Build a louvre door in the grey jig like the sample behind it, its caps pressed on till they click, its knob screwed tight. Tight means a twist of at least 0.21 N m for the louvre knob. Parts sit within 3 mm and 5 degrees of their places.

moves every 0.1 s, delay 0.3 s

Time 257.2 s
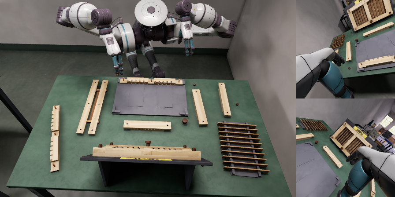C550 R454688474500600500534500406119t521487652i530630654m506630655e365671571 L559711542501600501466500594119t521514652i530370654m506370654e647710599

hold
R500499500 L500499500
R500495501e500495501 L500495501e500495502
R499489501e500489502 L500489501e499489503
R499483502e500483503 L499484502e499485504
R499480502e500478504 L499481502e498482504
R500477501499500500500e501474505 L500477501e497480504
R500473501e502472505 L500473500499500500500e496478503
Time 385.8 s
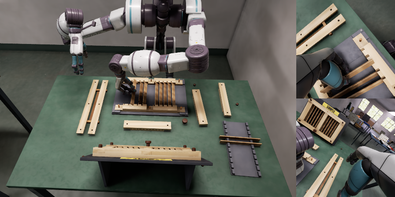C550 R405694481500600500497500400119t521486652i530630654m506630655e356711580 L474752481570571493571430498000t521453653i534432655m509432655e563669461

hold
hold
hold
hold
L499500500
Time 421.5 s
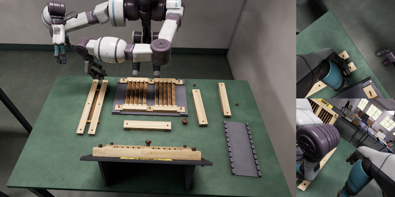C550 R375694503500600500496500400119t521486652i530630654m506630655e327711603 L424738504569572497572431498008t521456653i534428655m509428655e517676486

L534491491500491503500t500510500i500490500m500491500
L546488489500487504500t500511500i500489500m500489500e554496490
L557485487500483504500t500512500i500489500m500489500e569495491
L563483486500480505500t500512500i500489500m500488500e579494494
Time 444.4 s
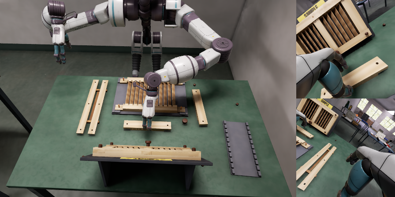C550 R375694504500600500496500400119t521486652i530630654m506630655e327711603 L498750419500600498503502600058t521481653i533403654m509403654e604683497

L500504500
hold
hold
hold
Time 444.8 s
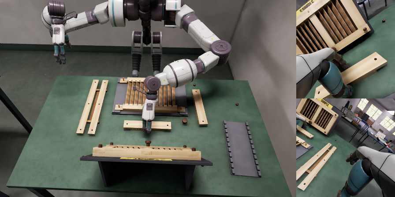C550 R375694504500600500496500400119t521486652i530630654m506630655e327711603 L498757419500600497504503600058t521481653i533403654m509403654e604687497

Lt500495500i500503500m500503500
Lt500493500i500505500m500505500
Lm500505500
Lt500495500i500505500m500505500
Lt500501500i500505500m500505500
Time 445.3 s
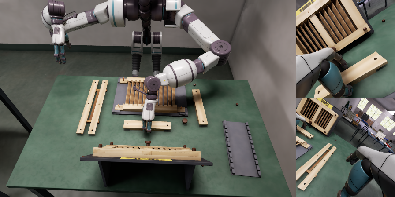C550 R375694504500600500496500400119t521486652i530630654m506630655e327711603 L498757419500600497504503600054t521479653i533405655m509404654e604687497

Lt500493499i500503500m500503499
Lt501483497i499506499m500506498
Lt502474494i499509498m499509497
hold
Lt502476495i499512498m499512497
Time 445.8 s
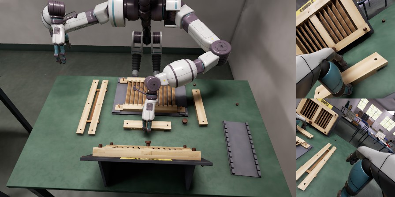C550 R375694504500600500496500400119t521486652i530630654m506630655e327711603 L498757419500600497504503600047t521476654i533409655m509409654e604687497

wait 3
L500492500e500492499
L500484501
L500476500
L499473502500502500500
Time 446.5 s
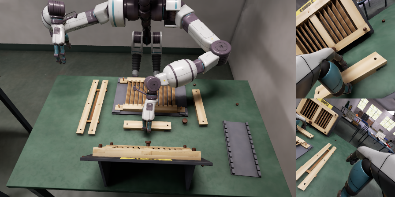C550 R375694504500600500496500400119t521486652i530630654m506630655e327711603 L498757419500600497504503600045t521474653i533409655m509409654e604687497

L496465506500507500500e506480502
L491461514500513499500
L482469528500521499500
L473483542501528500500
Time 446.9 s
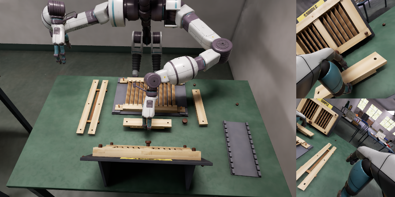C550 R375694504500600500496500400119t521486652i530630654m506630655e327711603 L498749419500600497504503600045t521474653i533409655m509409654e604683497

L470494546501532500500e509497505
L471497543501533501500e507497504
L472499541501533501500e503497502
L473499540501533501500e502499501
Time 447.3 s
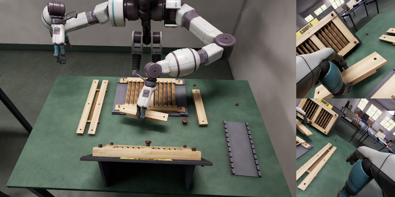C550 R375694504500600500496500400119t521486652i530630654m506630655e327711603 L491738430500600497531503595045t521474653i533409655m509409654e608677499

L474499540501533501500e498499499
L474499540501533501500e495500497
L472499541501533500500
L471499542501533500500
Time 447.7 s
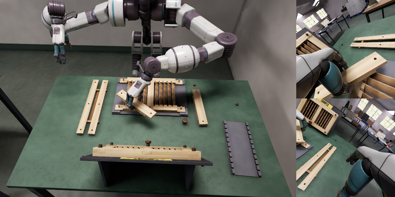C550 R375694504500600500496500400119t521486652i530630654m506630655e327711603 L479737446499600497570503571045t521474653i533409655m509409654e609676499

L468499546501532500500
L468501548501530500500e476507488
L471507543501524500500e474508488
L477513533501517500500e479511491
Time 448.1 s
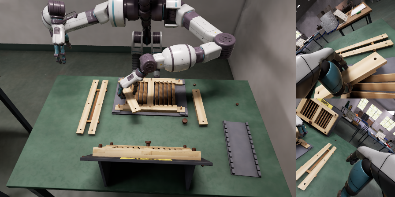C550 R375694504500600500496500400119t521486652i530630654m506630655e327711603 L468736463498600498594502533045t521474653i533409655m509409654e605676497

L486521521502509500500e487515495
L493522510e494513498
L499516503e500509500
L500505501500500501500e500502500
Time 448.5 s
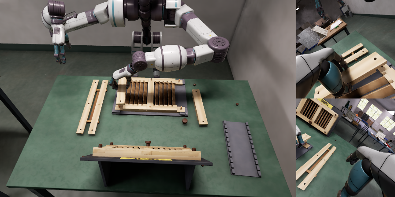C550 R375694504500600500496500400119t521486652i530630654m506630655e327711603 L457739480498600499600502499045t521474653i533409655m509409654e596679493

Le500499500
hold
hold
L501500499500500501500
